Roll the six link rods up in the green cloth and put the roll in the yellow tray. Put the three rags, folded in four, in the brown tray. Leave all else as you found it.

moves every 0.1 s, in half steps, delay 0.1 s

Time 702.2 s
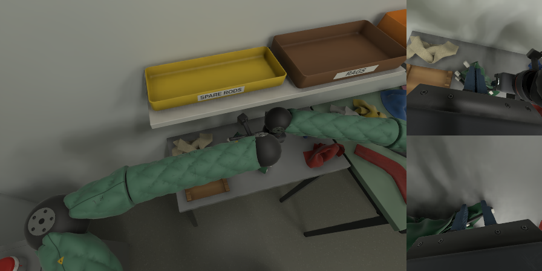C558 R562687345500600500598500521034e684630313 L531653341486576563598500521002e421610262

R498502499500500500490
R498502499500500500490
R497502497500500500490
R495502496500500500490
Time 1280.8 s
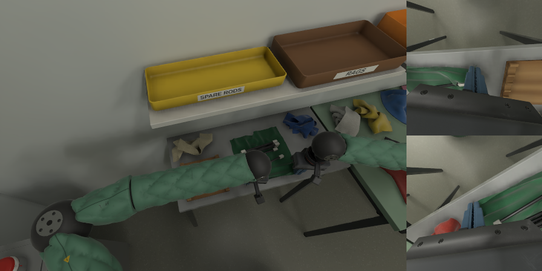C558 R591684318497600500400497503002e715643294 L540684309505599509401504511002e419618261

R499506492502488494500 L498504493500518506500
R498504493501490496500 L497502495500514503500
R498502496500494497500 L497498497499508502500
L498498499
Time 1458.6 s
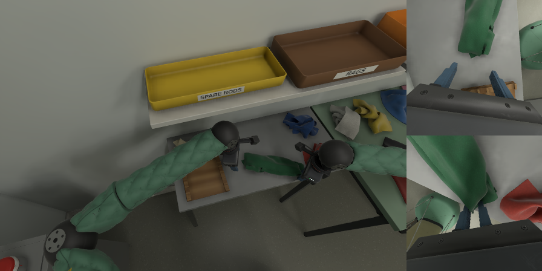C558 R595686315495600504557499582018e721642289 L531676329529596506485511402075e413639254

R500496497500500500493
hold
hold
hold
R498498499500500500497
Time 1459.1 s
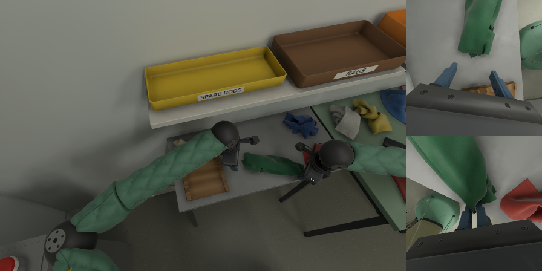C558 R595686315495600504557499582011e721642289 L531676329529596506485511402075e413639254

R498496499500500500497
hold
hold
R498498499502500501495
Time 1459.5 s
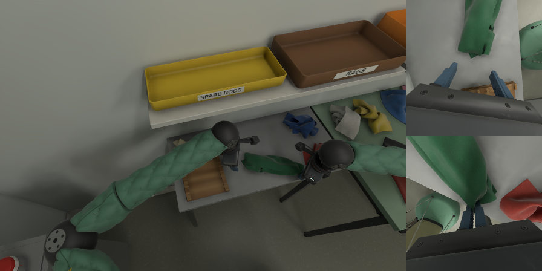C558 R595686315495600504557499582007e721642289 L531676329529596506485511402075e413639254

hold
R498498496500500500500
hold
hold
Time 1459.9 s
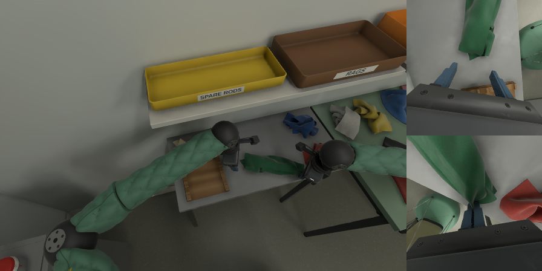C558 R595686315495600504557500582002e721642289 L531676329529596506485511402075e413639254

R498496499
hold
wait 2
L508498494499500504493
L516498490498500509485
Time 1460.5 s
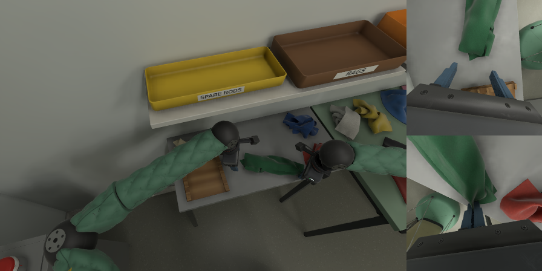C558 R595686315495600504557500582002e721642289 L531676329529596506485511402075e414639255

L526498485497500513500
L529500485495498515478
L530500484494498516500
L529500485495498515493
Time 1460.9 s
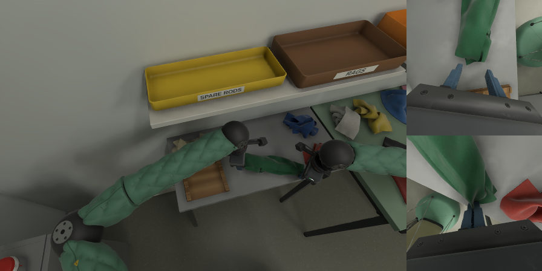C558 R595686315495600504557500582002e721642289 L536677327521598504484507401053e418637259

L522500487497500513500
L518500489498500511500
L511502494498500509500
L505506497
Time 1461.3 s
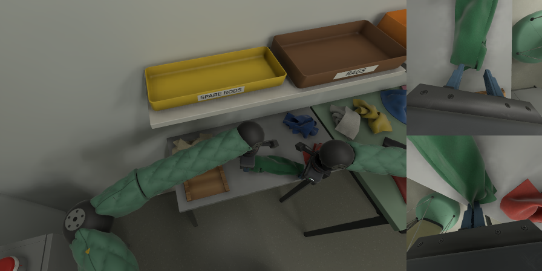C558 R595686315495600504557500582002e721642289 L541677325511599501485503401046e424634265

L501510498499500502500
L500512497500500503500
L501514498500500503500
L501514498500500503500
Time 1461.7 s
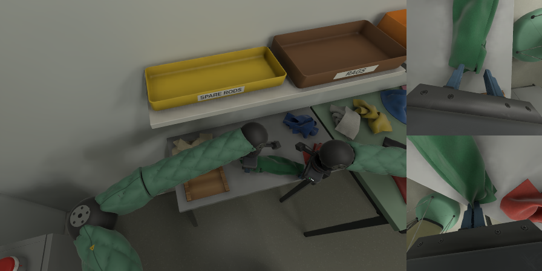C558 R595686315495600504557500582002e721642289 L542680325508600500485501401046e426635267

L501510498499500502500
L500508497
hold
hold
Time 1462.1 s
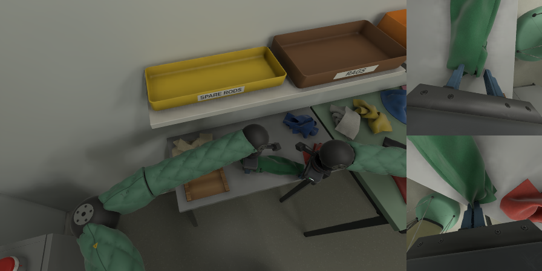C558 R595686315495600504557500582002e721642289 L542683325507600499485500401046e427636267

hold
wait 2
L498500499
L497504497
L496506499
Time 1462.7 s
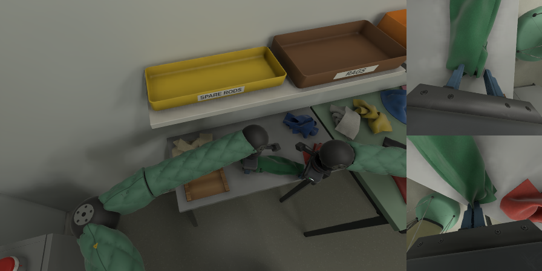C558 R595686315495600504557500582002e721642289 L542683325507600499485500401046e427636267

L496506499
hold
hold
hold
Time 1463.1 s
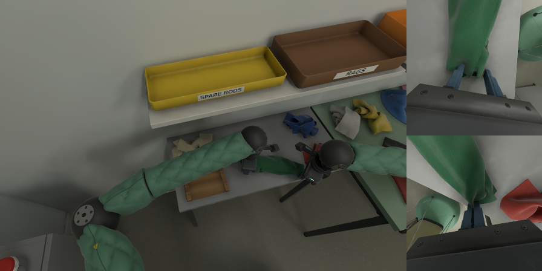C558 R595686315495600504557500582002e721642289 L542685325507600499485500401046e426637267

L498500499
L498504499
L500506497
L500506497
hold
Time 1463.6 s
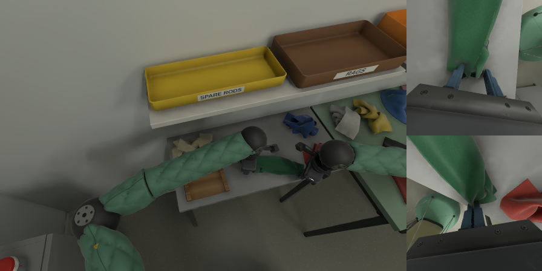C558 R595686315495600504557500582002e721642289 L542686325507600499485501401046e426637267

hold
hold
L498502499499500502494
hold
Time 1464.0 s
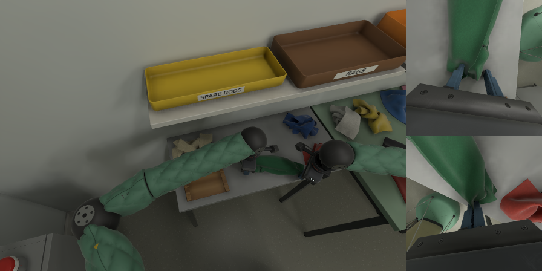C558 R595686315495600504557500582002e721642289 L542686325507600500485501401046e426637267

L500500497500500500500
L498500496500500500492
hold
L500500497500500500494
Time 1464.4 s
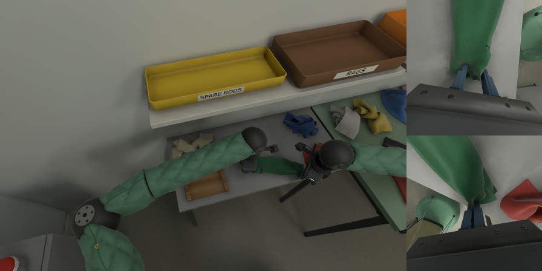C558 R595686315495600504557500582002e721642289 L542686325507600500485501401032e426638267

hold
hold
L498500499500500500494
hold
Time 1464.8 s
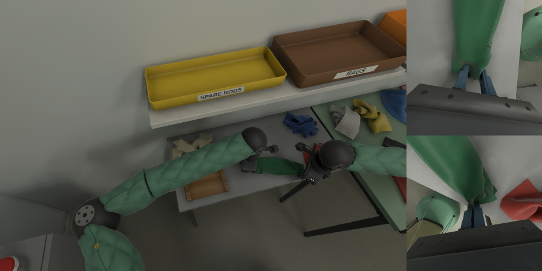C558 R595686315495600504557500582002e721642289 L542686325507600500485501401020e426638267

hold
hold
L498500496498500499494
hold
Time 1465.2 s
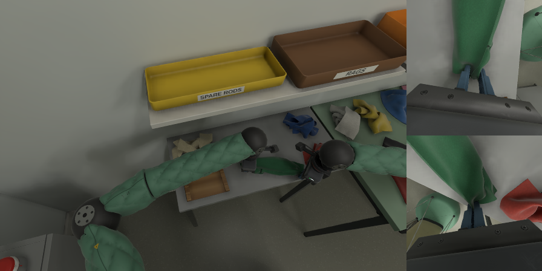C558 R595686315495600504557500582002e721642289 L542686325507600500485501401015e426638267

hold
L500500497499500502494
hold
hold
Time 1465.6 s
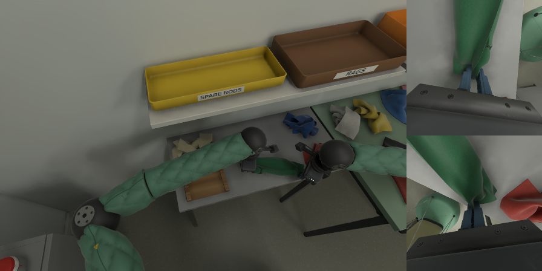C558 R595686315495600504557500582002e721642289 L542686325507600499485500401014e427638267

L498500499500500500493
hold
hold
hold
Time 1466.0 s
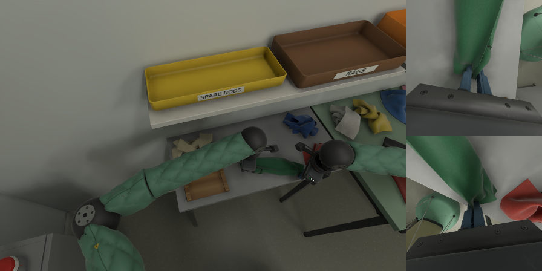C558 R595686315495600504557500582002e721642289 L542686325507600499485500401013e426638267

hold
hold
hold
hold
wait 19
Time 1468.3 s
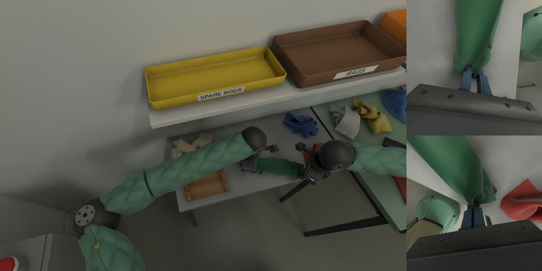C558 R595686315495600504557500582002e721642289 L542686325507600499485500401013e426638267

hold
hold
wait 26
R500496500 L498496499
R500492503 L498494499
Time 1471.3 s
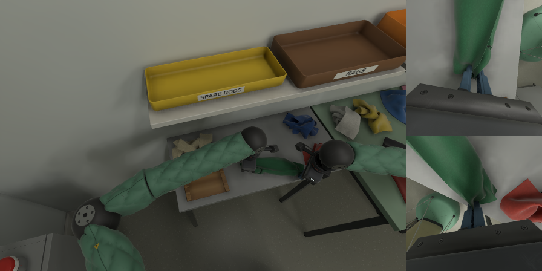C558 R595686315495600504557500582002e721642289 L542686325507600499485500401013e426638267

R500490503501498498500 L498492499503498500500
R500488503 L498490499
R499488504503498500500 L500488500
R499488504502498501500 L500488500500498500500
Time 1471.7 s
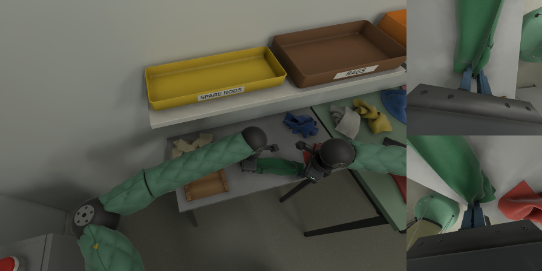C558 R596684316495600505556499583002e721641289 L542685325507600500486501401013e426637267

R500488506502496501500 L499488502
R500488506 L499488502503498500500
R498488506501496498500 L499486502503496500500
R496488507504496498500 L497486500503496500500e503496503
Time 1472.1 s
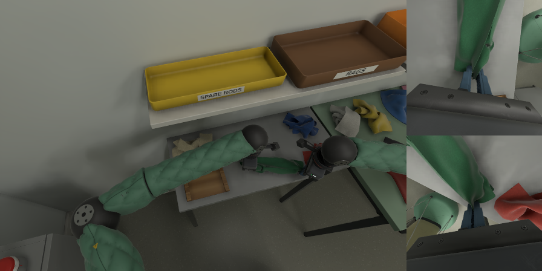C558 R596683318494600506554498584002e721640289 L542683326507600502488502401013e426636267

R495486512504496498500 L496486502503496500500e502496501
R497484513503496500500 L495486503503496500500e502498501
R497484516503494500500 L495486503504494498500e500498500
R497486516503494500500e493492508 L495488503504494498500
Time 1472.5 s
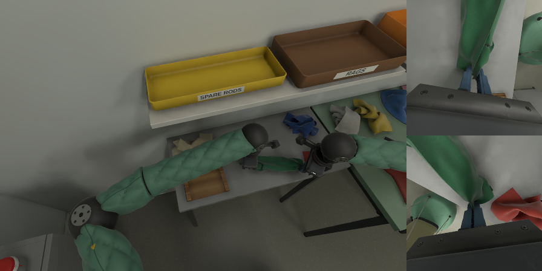C558 R595680320495600507552496586002e720639290 L541681327507600503491504400013e426634267

R495486515503494500500e493492508 L495486503503494500500
R495486515503494500500 L495484503501494498500
R497486513503494500500 L495486503503494500500
R497486513503496500500 L495488503503496500500
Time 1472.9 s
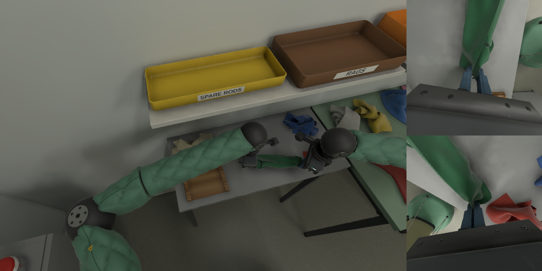C558 R595678324494599509548495588002e719638291 L540678328508600506496506400013e425633266

R496488510503496500500 L496490502503496500500
R498492506503496500500 L497492500
hold
R498496499
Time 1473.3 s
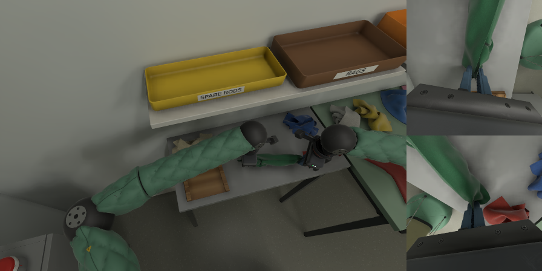C558 R594677326494599510545493589002e719637292 L540677329507599507498507400012e425632266

hold
hold
hold
hold
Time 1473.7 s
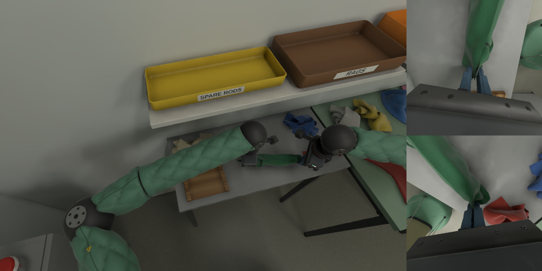C558 R594677326494599510545493589002e719637292 L540677329507599507498507400012e425632266

hold
R497494500503496500500 L497494495503496500500
R495492503506494500500 L495492490506492500500
R492490503506492500500 L495490488506490500500
R490490505507490501500 L493490486506490500500
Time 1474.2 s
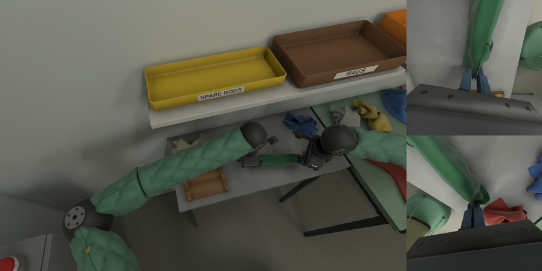C558 R594676327494599512543491590002e718637292 L539676328507599510502510400012e423632265

R491488508507488501500 L492490485507490501500
R492488509510488501500 L493488483507488501500
R491488508510486501500 L493488483508488499500
R491488508510486501500 L493488483510486501500
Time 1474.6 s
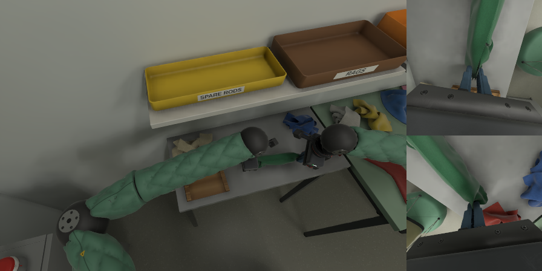C558 R592674329492598517535486593002e718636292 L538675325506599515509514402012e421631263

R489486506508488499500 L490488484510486501500
R492488506507488501500 L493488483507488501500
R492488506507488501500 L492488485507490501500
R492490506507490501500 L493490486507490501500
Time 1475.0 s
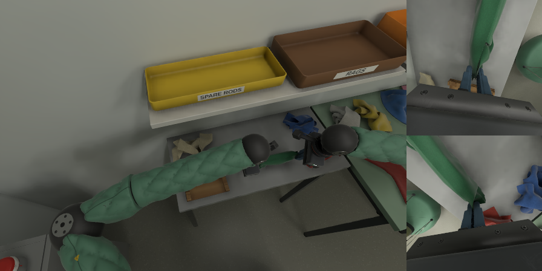C558 R590673331490597522527481595002e718636293 L537673322504598522518521404012e419630261

R492490503507492501500 L495490488506492500500
R495492503506494500500 L498492490503494500500
R497494500503496500500 L497494495503496500500
R498496499
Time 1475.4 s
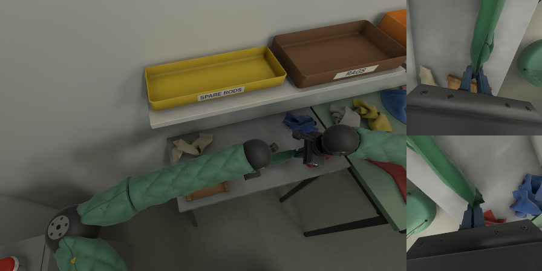C558 R589671332489596525522477595002e717636293 L536671320502597525523524406013e418629260

L498498499
hold
hold
hold
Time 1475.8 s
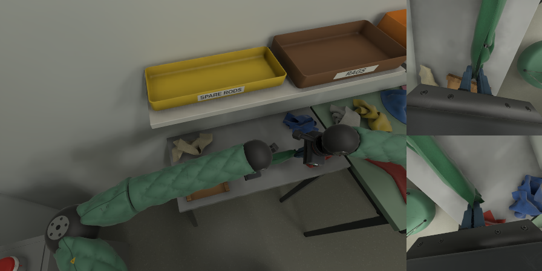C558 R589671332488596525521478595002e718636293 L536672320502597526524525406013e418629260

hold
hold
hold
hold
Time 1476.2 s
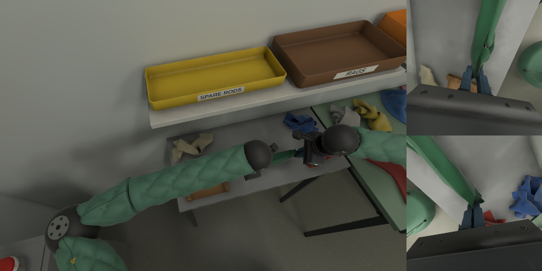C558 R589671332488596525521478595002e718636293 L536672320502597526524525406013e418629260

hold
hold
hold
hold
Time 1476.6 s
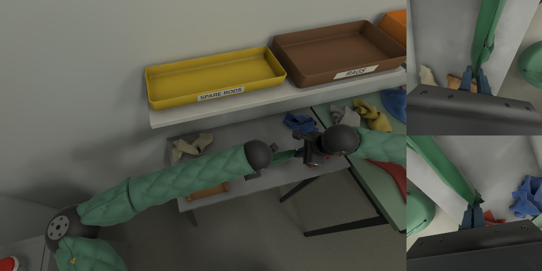C558 R589671332488596525521478595002e718636293 L536672320502597526524525406013e418629260

hold
hold
hold
hold
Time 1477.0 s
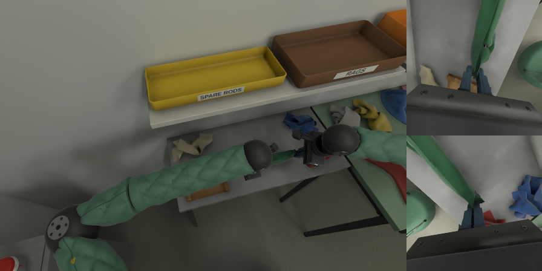C558 R589671332488596525521478595002e718636293 L536672320502597526524525406013e418629260

hold
hold
hold
hold
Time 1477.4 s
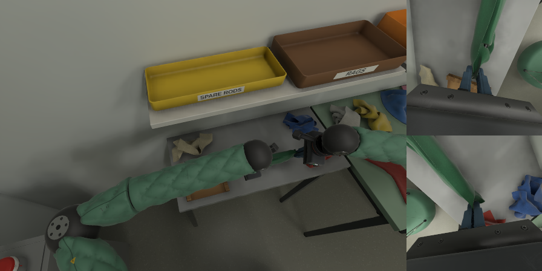C558 R589671332488596525521478595002e718636293 L536672320502597526524525406013e418629260

hold
hold
hold
hold
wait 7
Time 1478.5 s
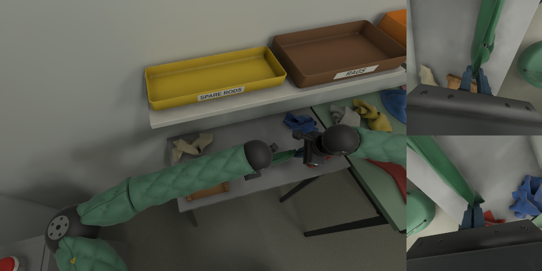C558 R589671332488596525521478595002e718636293 L536672320502597526524525406013e418629260

hold
hold
hold
hold
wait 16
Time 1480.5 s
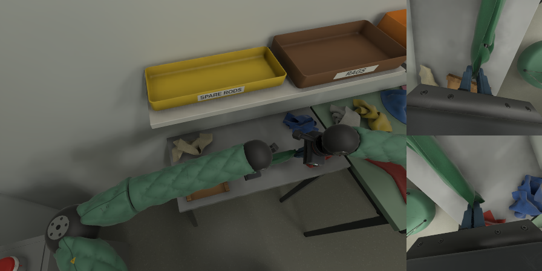C558 R589671332488596525521478595002e718636293 L536672320502597526524525406013e418629260

hold
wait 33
R500492497503500500500 L500492497502500501500
R498486496504500501500 L498486496504500501500
R500482494504500501500 L500482494
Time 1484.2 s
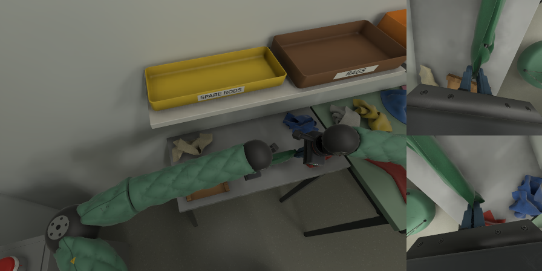C558 R589671332488596526521477595002e718635293 L536671320501596526524525406013e418629260

R500480494504500501500 L500480494506500500500
R500478494507500501500 L500478494507500501500
R498476496509500502500 L500478494507500501500
R500474494509500502500 L500478494507500501500e500486500
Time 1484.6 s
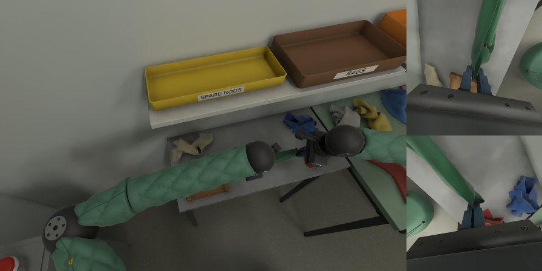C558 R590667331487595530522473594002e719634292 L536667320501595531523530407013e418627260

R500476494507500501500 L500476494507500501500e500488500
R500478494507500501500 L500476494506500502500e503490503
R498482496 L500480494506500502500
R498484496504500501500 L500484494
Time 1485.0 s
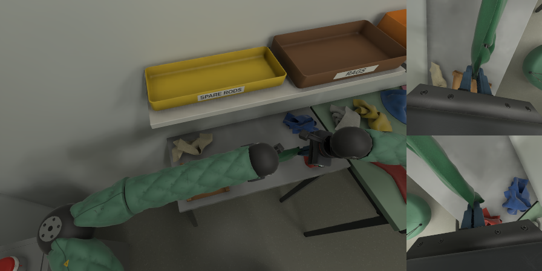C558 R590663330486593535522469592002e719633292 L536663319500594535523534409013e418623260

R498486496 L498488496504500501500
R500490497503500500500 L498492496503500500500
R500494497
hold
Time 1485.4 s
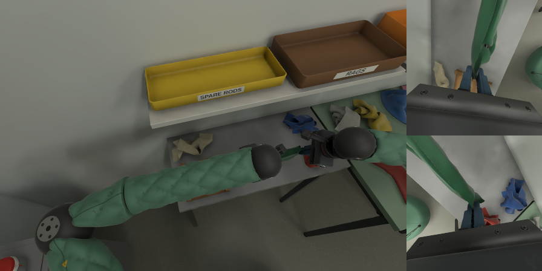C558 R590661330486592536522467592002e719632291 L536661318499593537523536410013e418623260

hold
hold
hold
hold
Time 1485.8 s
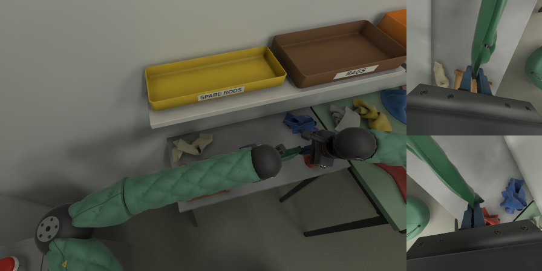C558 R590661330486592536522467592002e719632291 L536661318499593537523536410013e418623260

hold
hold
hold
hold
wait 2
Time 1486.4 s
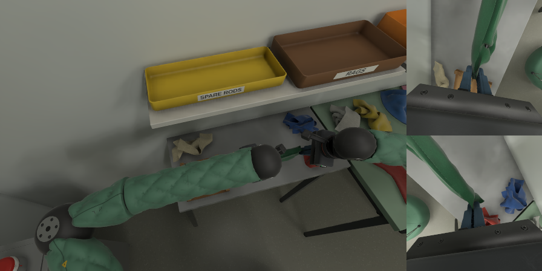C558 R590661330486592536522467592002e719632291 L536661318499593537523536410013e418623260

hold
hold
hold
hold
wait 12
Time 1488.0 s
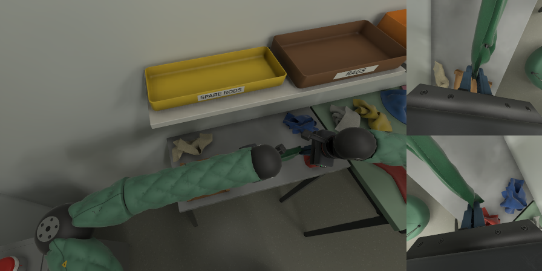C558 R590661330486592536522467592002e719632291 L536661318499593537523536410013e418623260

hold
hold
hold
hold
hold
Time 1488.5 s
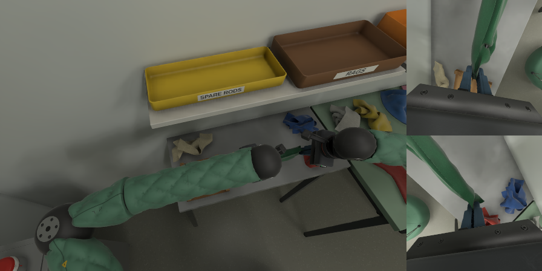C558 R590661330486592536522467592002e719632291 L536661318499593537523536410013e418623260

hold
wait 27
L498496499
R498492499e497498503 L498492499
R498486499e497488503 L498486499e502494501
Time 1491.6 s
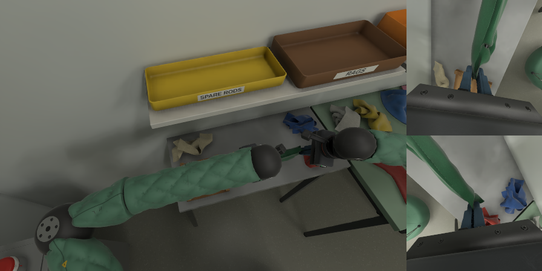C558 R590661330486592536522467592002e720632291 L536661319499593537523536410013e418623260

R498478499e497482503 L500480497e500488503
R498472496e497478503 L500472497e500480503
R498466496e497474503 L500466497e500476503
R500460497e497468503 L498460499e500468503
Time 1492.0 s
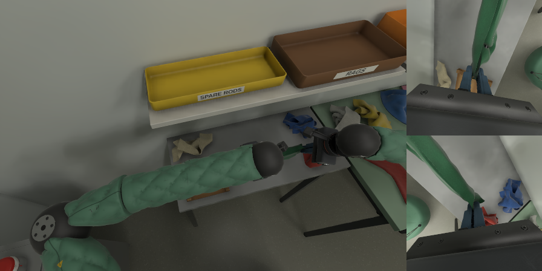C558 R590656330486592536522467592002e720626291 L536656319499593537523536410013e418618260

R498452499e497462503 L498454499e502462501
R498446499e496458505 L498448496e499458502
R497442497e495456503 L498442496e502458501
R498446496e496458505 L500444497e502458504
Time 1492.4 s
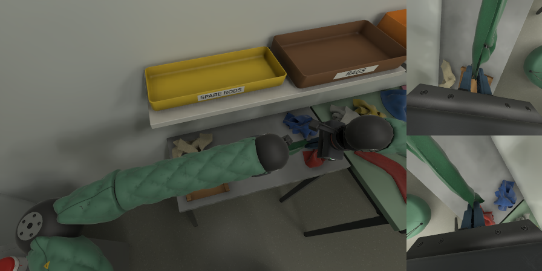C558 R590647330486592536522467592002e720619291 L536648318499593537523536410013e418611260

R500450497e497460503 L498448499e500458503
R500452497e497460503 L498452499e499462502
R498450499e496458505 L498450499e500460503
R497452497e496460505 L500452497e500462503
